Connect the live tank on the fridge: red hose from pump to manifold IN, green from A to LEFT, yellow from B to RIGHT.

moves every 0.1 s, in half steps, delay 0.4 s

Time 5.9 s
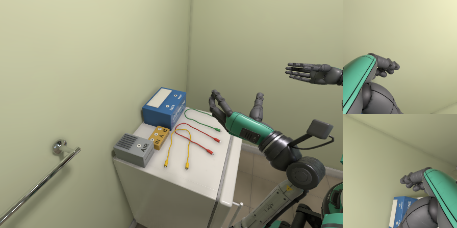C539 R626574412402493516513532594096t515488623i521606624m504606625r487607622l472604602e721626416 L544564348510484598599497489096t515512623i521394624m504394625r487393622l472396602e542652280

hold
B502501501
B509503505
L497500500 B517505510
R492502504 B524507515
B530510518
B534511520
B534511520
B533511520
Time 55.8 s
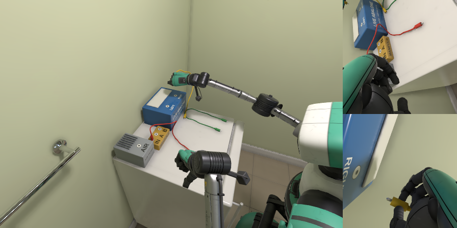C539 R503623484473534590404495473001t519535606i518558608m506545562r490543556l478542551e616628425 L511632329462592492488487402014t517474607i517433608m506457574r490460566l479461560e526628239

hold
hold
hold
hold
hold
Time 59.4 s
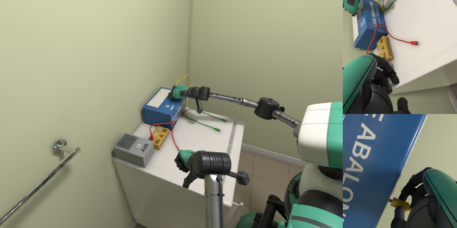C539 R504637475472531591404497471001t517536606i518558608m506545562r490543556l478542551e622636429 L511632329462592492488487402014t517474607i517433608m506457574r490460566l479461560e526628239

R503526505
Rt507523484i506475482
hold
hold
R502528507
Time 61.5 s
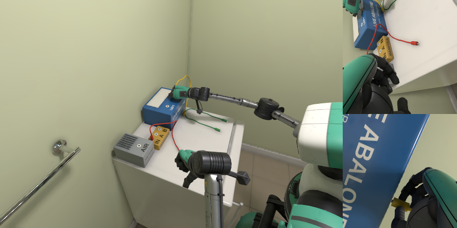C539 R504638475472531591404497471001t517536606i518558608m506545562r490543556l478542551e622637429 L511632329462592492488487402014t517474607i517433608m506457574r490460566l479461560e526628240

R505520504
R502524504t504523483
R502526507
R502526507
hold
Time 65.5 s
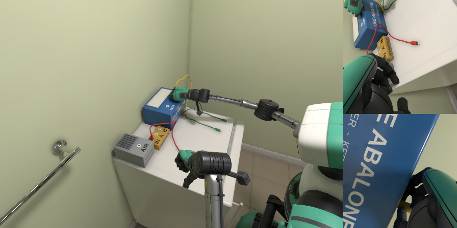C539 R504640475472531591404497471001t514536605i518559609m506545562r490543556l478542551e623638429 L511632329462592492488487402014t517474607i517433608m506457574r490460566l479461560e526628240

R500500500
R498502499
R498506499499500504500
R500512500498500509500
R502516501498500509500
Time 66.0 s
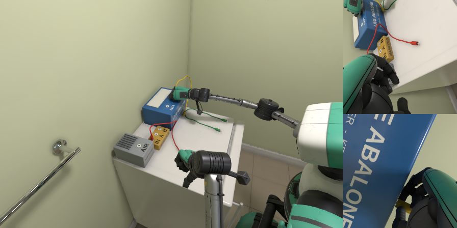C539 R504640475472531591404497471001t515536605i518559609m506545562r490543556l478542551e623638429 L511632329462592492488487402014t517474607i517433608m506457574r490460566l479461560e526628240

R500520503496500507500t505523484
R499524504
R499526504e502504501
hold
hold
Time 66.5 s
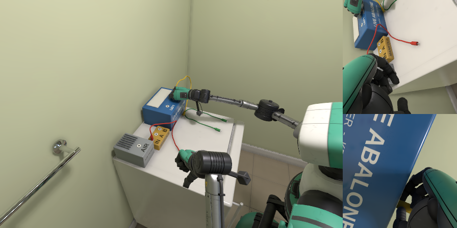C539 R504640475471531591404493472001t514536605i518559609m506545562r490543556l478542551e623640429 L511631329462592492488487402014t517474607i517433608m506457574r490460566l479461560e526628239

hold
hold
hold
hold
R501524506
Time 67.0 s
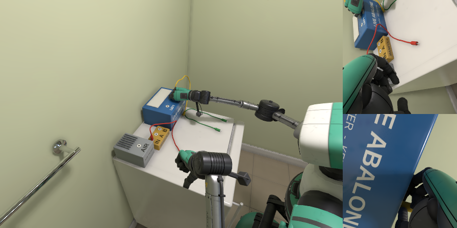C539 R504641474469531590405489471000t511537605i518559609m506545562r490543556l478542551e624640429 L511632328462592492488487402014t517474607i517433608m506457574r490460566l479461560e526628239

R501526506
R501530506
R501532508
hold
hold
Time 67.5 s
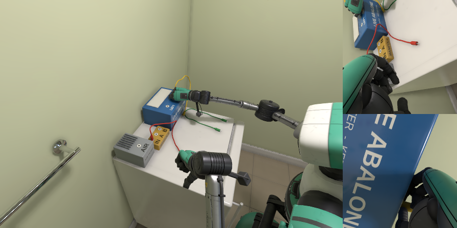C539 R504641474469531590405489471000t511537605i518559609m506545562r490543556l478542551e624640429 L511632328462592492488487402014t517474607i517433608m506457574r490460566l479461560e526628239

hold
hold
hold
R502530507
R504530508
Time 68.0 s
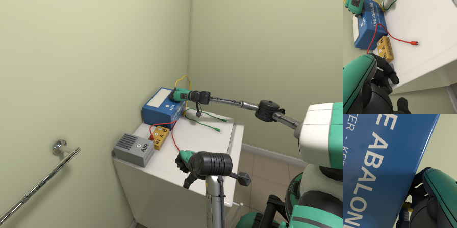C539 R504641474469531590405489471000t510537604i518559609m506545562r490543556l478542551e624640429 L511632328462592492488487402014t517474607i517433608m506457574r490460566l479461560e526628239

hold
R505530509
hold
hold
hold
R502522507
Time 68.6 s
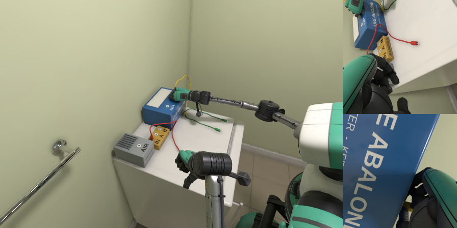C539 R504641474469531590405489471000t510537605i518559609m506545562r490543556l478542551e624640429 L511632328462592492488487402014t517474607i517433608m506457574r490460566l479461560e526628239

R499514504
R498512506494502495500
R499512507487500494500
R502514507484500494500
R502514507484500494500
R501514506
hold
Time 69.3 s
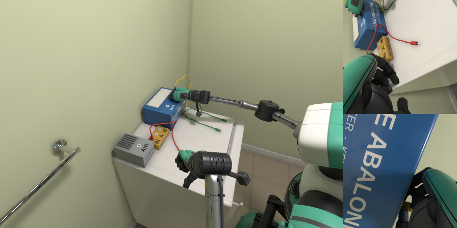C539 R504641475470533590405490472000t511537605i518559609m506545562r490543556l478542551e623640429 L511632328462592492488487402014t517474607i517433608m506457574r490460566l479461560e526628240

hold
hold
hold
R501520506
R501526506
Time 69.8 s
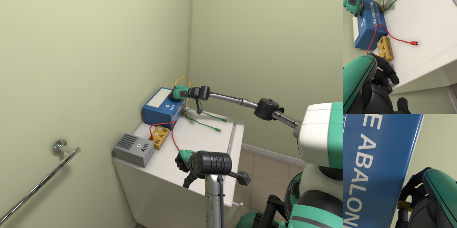C539 R503641475470542586405489472000t511537605i518559609m506545562r490543556l478542551e622637428 L511632328462592492488487402014t517474607i517433608m506457574r490460566l479461560e526628240

R501530506
R499534507
R499538507
R499540507
hold
hold
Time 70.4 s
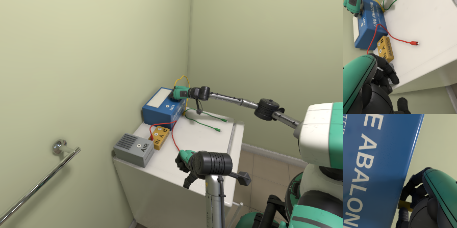C539 R503641475470541586405489472000t510537605i518559609m506545562r490543556l478542551e622638428 L511631328462592492488487402014t517474607i517433608m506457574r490460566l479461560e526628239

hold
R498526506
R497514503
R497504500
R498496499
R498496499
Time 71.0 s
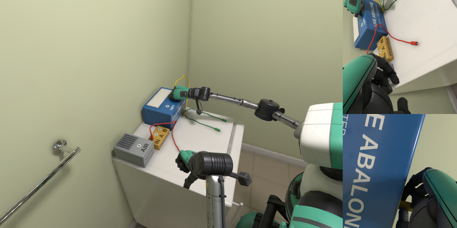C539 R503642475470541586405488472000t510537605i518559609m506545562r490543556l478542551e622638428 L511632328462592492488487402014t517474607i517433608m506457574r490460566l479461560e526628239

hold
Rt508520486i505478483
Rt509522484i506476481
Rt508521485i505477482
Rt506517489i504480486
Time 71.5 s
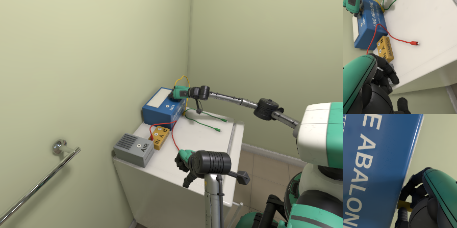C539 R503641475471542586404490473000t512536605i518558608m506545562r490543556l478542551e622637428 L511632329462592492488487402014t517474607i517433608m506457574r490460566l479461560e526628240

Rt505513492i503484490m500500499r500501499l500501499
Rt505509495i502488493
Rt504505497i501492495
R498498499t504504497i501494496
Rt503503498i500495497m500500501
R498496499t502502498i500496498r500499501l501499501
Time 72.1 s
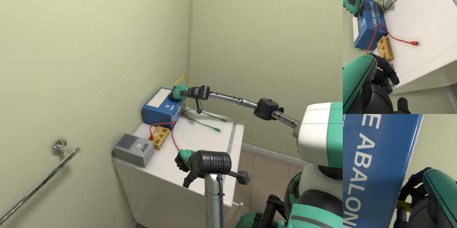C539 R503641475471542586404490473001t513536606i519558608m506545562r490543555l478542551e622637428 L511632329462592492488487402014t517474607i517433608m506457574r490460566l479461560e526628240

Rt502502499m500500502
Rt502501499i501497499m500499502r500499502l501499502
Rm500499503r500499502l501499502
Rm500499503r500499503l501499502
Rl500499502
